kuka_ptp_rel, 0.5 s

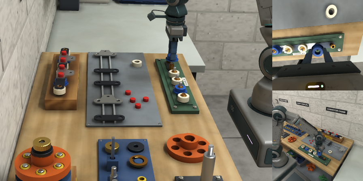R joints 48 18 3 120 -1 43 -44, 352 -298 73, 0 0 -100, 0 -100 0, 36. Torso joints 516. Base. Camera 643 1260 698, -9 -89 -44, -100 8 5

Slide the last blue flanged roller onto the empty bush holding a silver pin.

PTP_REL {A1 -0.11, A2 2.03, A3 -0.17, A4 1.07, A5 -0.15, A6 -3.09, A7 0.08}
GRIP(0.2)
